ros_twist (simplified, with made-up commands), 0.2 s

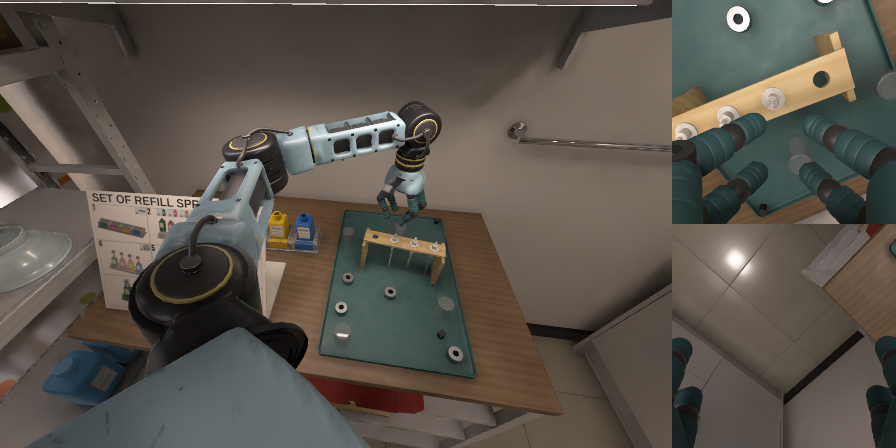R 537 -189 354, 0 0 -100, 0 100 0, 112, tips 19 -66 131, 19 66 131, -19 66 131, -19 -66 131. L 503 371 193, -1 -1 -100, -27 96 0, 22, tips 18 19 131, 19 -19 131, -19 -19 131, -19 18 131. Base. Head 55 43. Camera 103 68 607, 42 60 -68, 82 -58 0

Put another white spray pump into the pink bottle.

right_twist: {linear: {x: 0.000, y: 0.000, z: 0.000}, angular: {x: 0.00, y: 0.00, z: 0.00}}
right_gripper: {position: 0.112}
right_thumb: {thumb_x: 0.000, thumb_y: 0.000, thumb_z: 0.000}
right_index: {index_x: 0.000, index_y: 0.000, index_z: 0.000}
right_middle: {middle_x: 0.000, middle_y: 0.000, middle_z: 0.000}
right_ring: {ring_x: 0.000, ring_y: 0.000, ring_z: 0.000}
left_twist: {linear: {x: 0.019, y: -0.024, z: -0.075}, angular: {x: 0.00, y: 0.00, z: 0.00}}
left_gripper: {position: 0.022}
left_thumb: {thumb_x: 0.000, thumb_y: 0.000, thumb_z: 0.000}
left_index: {index_x: 0.000, index_y: 0.000, index_z: 0.000}
left_middle: {middle_x: 0.000, middle_y: 0.000, middle_z: 0.000}
left_ring: {ring_x: 0.000, ring_y: 0.000, ring_z: 0.000}
cmd_vel: {linear: {x: 0.000, y: 0.000}, angular: {z: 0.00}}
head: {pan: 0.00, tilt: 0.00}
